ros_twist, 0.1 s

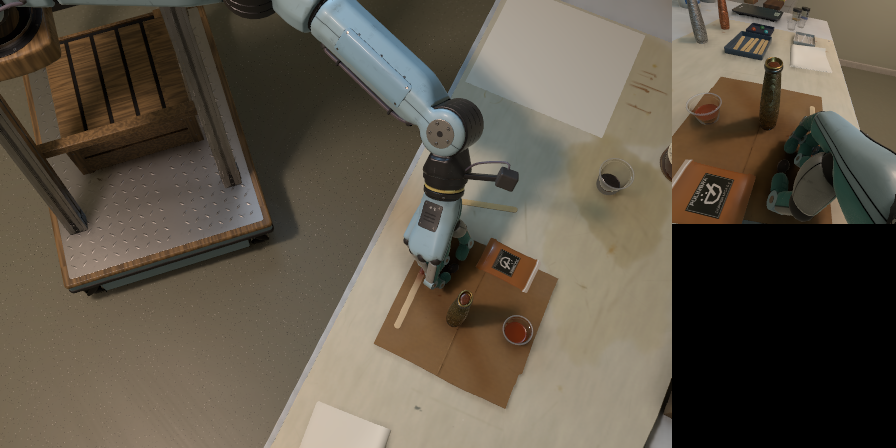R 819 517 7, 37 26 -89, 58 -82 0, 16, tips 17 25 107, 17 68 107, 6 43 74, -10 40 66, -21 39 60. Camera 1094 252 1098, -35 10 -93, 31 95 -2

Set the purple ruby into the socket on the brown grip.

twist: {linear: {x: 0.000, y: -0.002, z: -0.012}, angular: {x: 0.00, y: 0.00, z: 0.00}}
gripper: {position: 0.016}
thumb: {thumb_x: 0.000, thumb_y: 0.000, thumb_z: 0.000}
index: {index_x: 0.000, index_y: 0.000, index_z: 0.000}
middle: {middle_x: 0.000, middle_y: 0.000, middle_z: 0.000}
ring: {ring_x: 0.000, ring_y: 0.000, ring_z: 0.000}
little: {little_x: 0.000, little_y: 0.000, little_z: 0.000}
